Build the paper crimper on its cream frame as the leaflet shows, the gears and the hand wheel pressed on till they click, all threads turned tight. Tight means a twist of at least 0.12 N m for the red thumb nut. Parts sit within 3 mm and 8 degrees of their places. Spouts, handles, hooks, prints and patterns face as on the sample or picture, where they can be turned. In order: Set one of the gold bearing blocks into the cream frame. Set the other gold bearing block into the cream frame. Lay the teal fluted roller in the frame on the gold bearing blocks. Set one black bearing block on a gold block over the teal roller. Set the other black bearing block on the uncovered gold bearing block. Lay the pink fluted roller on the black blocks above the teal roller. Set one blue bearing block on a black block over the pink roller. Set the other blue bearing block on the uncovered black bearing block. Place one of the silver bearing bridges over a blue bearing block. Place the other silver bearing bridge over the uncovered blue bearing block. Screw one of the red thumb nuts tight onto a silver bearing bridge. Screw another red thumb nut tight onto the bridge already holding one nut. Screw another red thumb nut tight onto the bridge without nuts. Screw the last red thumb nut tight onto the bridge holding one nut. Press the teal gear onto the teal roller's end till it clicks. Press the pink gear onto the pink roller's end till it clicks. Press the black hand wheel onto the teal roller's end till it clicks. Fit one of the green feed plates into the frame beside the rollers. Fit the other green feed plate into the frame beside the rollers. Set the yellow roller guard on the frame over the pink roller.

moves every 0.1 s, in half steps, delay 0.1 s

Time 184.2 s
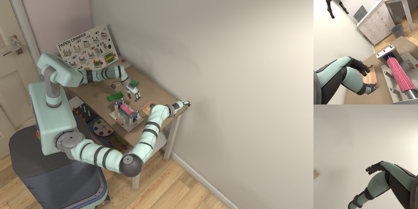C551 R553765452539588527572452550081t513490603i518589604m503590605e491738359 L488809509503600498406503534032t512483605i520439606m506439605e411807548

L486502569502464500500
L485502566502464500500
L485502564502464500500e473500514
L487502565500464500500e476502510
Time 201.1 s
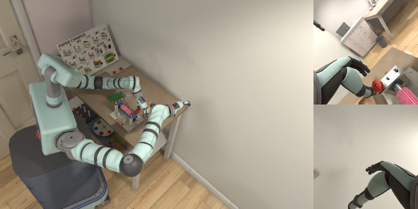C551 R553765453539588527572452550081t513490603i518589604m503590605e491738359 L503812481500600500428499569037t507488604i520439606m506439605e432803528

L468496484t509495501
L463498504t509500501
L468498521t507505501
L484498532t504508501
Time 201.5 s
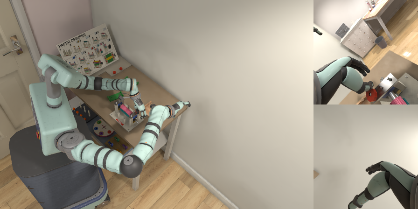C551 R553765452539588528572452550081t513490603i518589604m503590605e491738359 L498812477500600501428500570023t514474603i520439606m506439605e429805530

L499500532t500508501
L514500525t497507501e503500496
L526498513t495505501
L527496494t494501500
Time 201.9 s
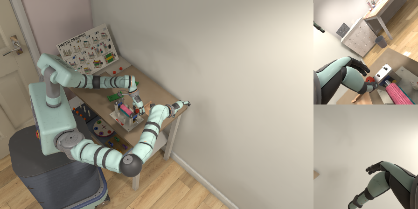C551 R553765453539588527572452550081t513490603i518589604m503590605e491738359 L498812483500600500428500569033t519484605i520439606m506439605e428805531

L524498480t494497500
L513496470t497493499
L497496467t500491500
L480496472t505491500
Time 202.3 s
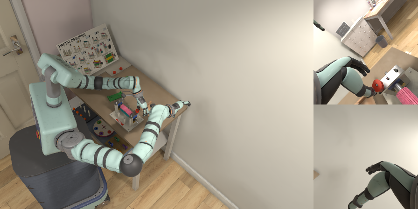C551 R553765453539588527572452550081t513490603i518589604m503590605e491738359 L503812480500600501428499570037t506488604i520439606m506439605e432803527

L468496483t509493500
L463496502t511499501
L468498521t509504501
L483500532t505507501
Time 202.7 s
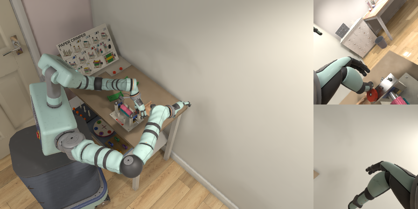C551 R553765452539588528572452550081t513490603i518589604m503590605e491738359 L498812477500600501428500570024t514475603i520439606m506439605e429805530

L498500534t501508501
L514498523t498507501
L525498510t495505501e513494486
L527498494t494501500e516494476
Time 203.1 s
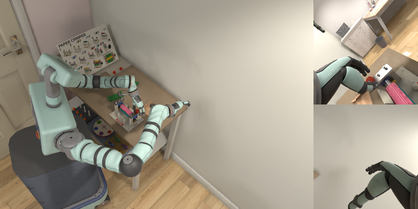C551 R553765453539588527572452550081t513490603i518589604m503590605e491738359 L498812483500600500428500569036t519487605i520439606m506439605e429804531

L526498480t493496500e518492475
L513496470t496493499e516496478
L497496467t500490499
L482496473t504491500
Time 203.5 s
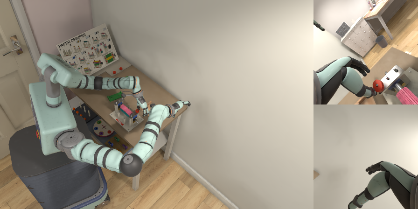C551 R553765453539588527572452550081t513490603i518589604m503590605e491738359 L503812480500600500428499570036t506487604i520439606m506439605e432803527

L468496483t508494500
L463496502t510499501
L466496521t508503501
L483498532t505507502
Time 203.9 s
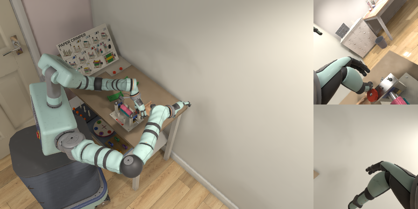C551 R553765452539588528572452550081t513490603i518589604m503590605e491738359 L498812477500600500428500570023t514474603i520439606m506439605e429805530

L498500534t501509502
L514500525t497510501
L526500516t493513502
L530500505t490513502
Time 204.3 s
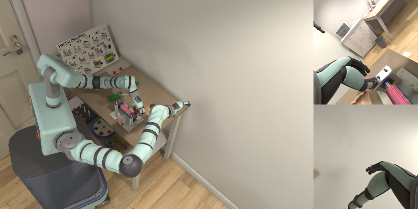C551 R553765452539588528572452550081t513490603i518589604m503590605e491738359 L498812482500600500428500569026t527477603i520439606m506439605e429804531

L528500492t486511502
L519500485t482506501e515498474
L505502481t479499501
L491500482t478493500
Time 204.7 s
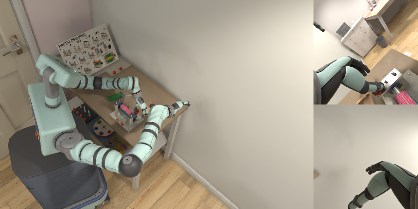C551 R553765453539588527572452550081t513490603i518589604m503590605e491738360 L502812479499600500428500569044t529496604i520439606m506439605e432803527

L477500490t479488500
L473500506t482484499
L474500520t483484497
L487500530t486486497
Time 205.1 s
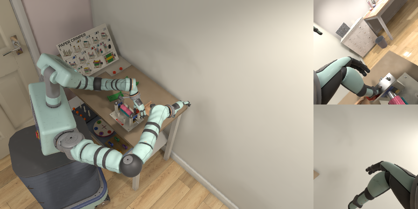C551 R553765452539588527572452550081t513490603i518589604m503590605e491738359 L497812478500600500428500569036t513487605i520439606m506439605e429805530

L500500535t487492497
L517498529
L531500523t483501498
L537500510t479501498
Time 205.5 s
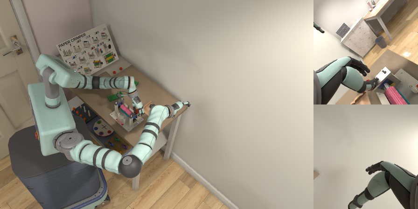C551 R552764452539588528572452550081t513490603i518589604m503590605e491738359 L497812481500600500428500569025t519477604i520439606m506439605e428805531

L537500498t475500498
L526502488
L515502484t472488497e512502480
L498500488t472482496
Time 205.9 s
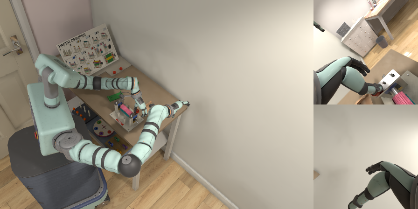C551 R552764452539588527572452550081t513490603i518589604m503590605e491738360 L501812479500600500427500568043t524494605i520439606m506439605e431803528

L485500495t474477495
L479500507t477474494
L479500519t481474493
L491498529t484477493
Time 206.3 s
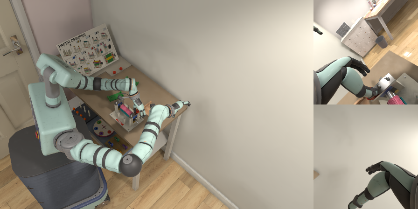C551 R553765452539588527572452550081t513490603i518589604m503590605e491738360 L498812477500600500427500568038t511489604i520439606m506439605e430805529

L502498535
L505498533t484488495
L501498529500498500500t482493496
L502498523500462500500t482496497e491506505
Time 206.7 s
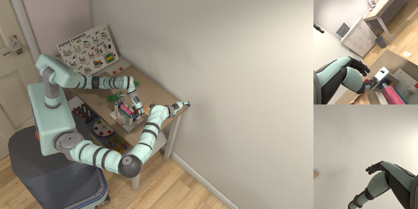C551 R553764452539588528572452550081t513490603i518589604m503590605e491738359 L495812481500600500428500569022t514473602i520439606m506439605e427806532

L505498509500426500500t486496496e495508495
L500496498500442498500t501504501
L495494495500478498500t510510504
L492494497t512510504
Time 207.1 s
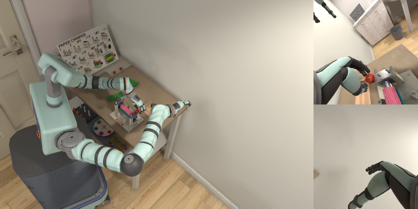C551 R554765453539588527572452550081t513490603i518589604m503590605e491738359 L496812484500600500407500536022t498473601i520439606m506439605e426807532

Lt512508503
L498498502500496500500
L498498502500460500500
L498498500500424500500e516498478
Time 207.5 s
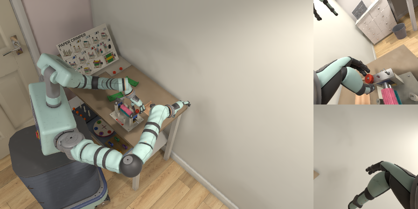C551 R553765452539588527572452550081t513490603i518589604m503590605e491738359 L496812484500600500406500535031t511482604i520439606m506439605e426807532

L498496500500440498500
hold
hold
hold
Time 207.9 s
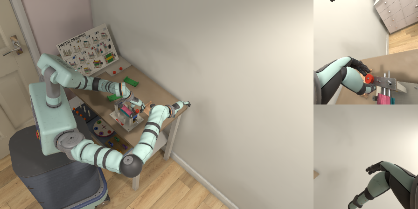C551 R553765452539588527572452550081t513490603i518589604m503590605e491738359 L496812484500600500400500497031t512482605i520439606m506439605e428807529

Lt500497500i500505499m500502500
Lt500494500i500507499m500505500
hold
Lt500495500i500505500m500505500
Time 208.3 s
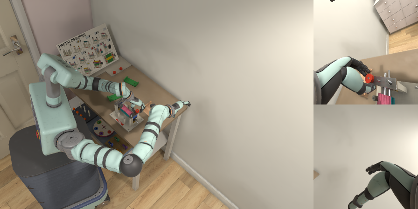C551 R553765452539588527572452550081t513490603i518589604m503590605e491738359 L496812484500600500400500497026t513480605i520442605m506441605e428807529

Lt500496500i500504500m500505500
Lt500501500i500504500m500505500
Li499500500m500505500
Lt501489497i499504499m500504498
Lt502477493i498509497m499508496
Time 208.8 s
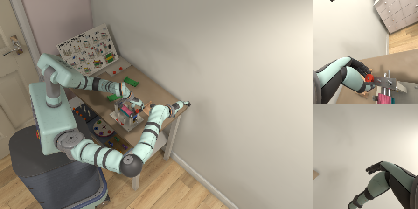C551 R553765452539588527572452550081t513490603i518589604m503590605e491738359 L496812484500600500400500497018t513478605i520447605m506447606e428807529

Lt503472490i498512496m499510495
L496496501500502500500t502479493i499510497m499509496
L498498502500532502500t501478491i498511496m500510495
L498498502500566502500t501478492m500511495
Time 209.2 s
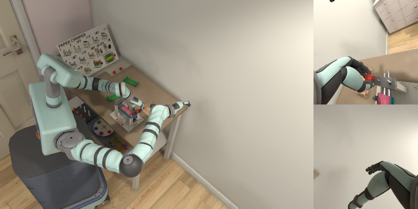C551 R553765452539588527572452550081t513490603i518589604m503590605e491738359 L496812484499600500400499508015t514475604i520447605m505447605e427806531

L496496501500580500500t500477491i498512496e489500516
L496496499500584498500t499474489i498515495m499511495
L496498497500584500500t499473488i498517494m499512495
L496496497500580500500e513488494
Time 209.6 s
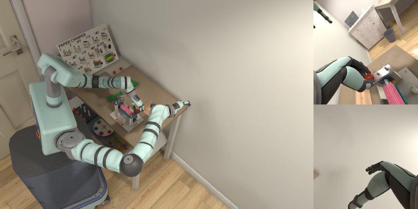C551 R553765453539588527572452550081t513490603i518589604m503590605e491738359 L496812484499600501423499564014t517474604i520446606m504449604e426805534

L496496497498554498500t497473488m500510495
Lt495474488
L494496497500504500500
Lt492474488
